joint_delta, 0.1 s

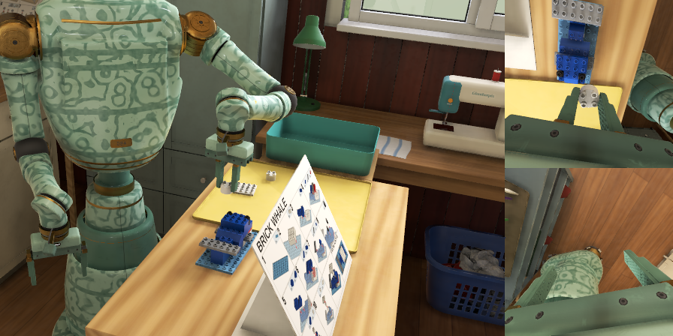R joints 3 -1 -6 96 36 -114 43, 358 -203 713, 0 0 -100, 0 -100 0, 110. L joints 53 42 -53 112 113 -133 58, 424 212 947, -1 -1 -100, -74 -67 1, 30. Torso joints 368. Base. Camera 1562 -251 1579, -82 38 -43, 39 92 7

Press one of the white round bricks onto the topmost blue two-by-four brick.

R500500500499500501500500 L477445544397432502344470 B500500500
